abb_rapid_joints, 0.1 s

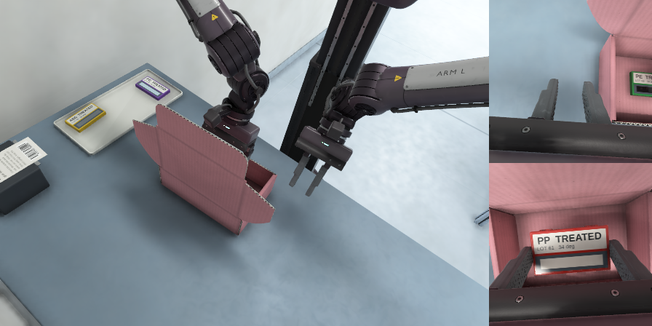R joints 63 30 -101 98 -57 -44 -30, 447 -83 116, 34 -1 -94, -3 -100 0, 94. L joints 80 27 -135 116 -29 -67 -23, 403 106 137, 64 -1 -77, -2 -100 0, 30. Torso joints 908. Base. Camera 853 140 732, -57 -23 -79, -52 84 13
T_ROB_R: MoveAbsJ [63.4,30.3,-101.1,97.9,-57.0,-43.9,-29.7], vmax, fine, tool0;
T_ROB_R: g_MoveTo 94.0;
T_ROB_L: MoveAbsJ [79.6,27.2,-135.1,115.5,-29.3,-66.9,-23.3], vmax, fine, tool0;
T_ROB_L: g_MoveTo 30.1;
Set_torso [908.3];
Set_base [0.0,0.0,0.0];

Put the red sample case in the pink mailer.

T_ROB_R: MoveAbsJ [63.2,29.9,-102.4,96.7,-54.9,-43.7,-30.7], vmax, fine, tool0;
T_ROB_R: g_MoveTo 84.1;
T_ROB_L: MoveAbsJ [79.6,27.1,-135.2,115.5,-29.2,-66.8,-23.3], vmax, fine, tool0;
